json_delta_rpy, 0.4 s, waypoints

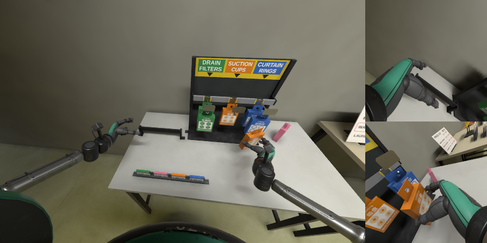R 484 -305 164, 89 23 -39, 25 -97 0, 80, tips 15 -3 125, 26 93 128, 6 89 125, -10 41 59, -21 40 53. L 509 309 189, 60 -71 -38, -76 -65 1, 96, tips 15 12 123, 24 -105 125, 6 -107 125, -10 -40 66, -21 -39 59. Base. Head 6 43. Camera 86 8 652, 72 7 -69, 10 -100 0

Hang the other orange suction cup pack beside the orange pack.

{"right": {"position": {"x": 27.7, "y": 103.4, "z": 35.3}, "rotation": {"roll": 0.0, "pitch": -0.3, "yaw": -13.8}, "grip": 0.67, "thumb": {"thumb_x": 0.5, "thumb_y": 4.5, "thumb_z": 1.4}, "index": {"index_x": -1.3, "index_y": -3.5, "index_z": 0.6}, "middle": {"middle_x": 0.1, "middle_y": 0.1, "middle_z": 0.1}, "ring": {"ring_x": -0.3, "ring_y": -0.5, "ring_z": -0.3}, "little": {"little_x": 0.4, "little_y": -0.2, "little_z": 0.5}}, "left": {"position": {"x": 0.2, "y": 0.2, "z": -0.1}, "thumb": {"thumb_x": 0.1, "thumb_y": -0.2, "thumb_z": 0.2}, "index": {"index_x": 0.0, "index_y": -0.2, "index_z": 0.1}, "middle": {"middle_x": -0.1, "middle_y": 0.0, "middle_z": 0.0}, "ring": {"ring_x": 0.0, "ring_y": -0.1, "ring_z": 0.0}, "little": {"little_x": 0.2, "little_y": 0.1, "little_z": 0.0}}, "base": {"forward": 0.0, "left": -0.1, "turn_left": 0.0}}
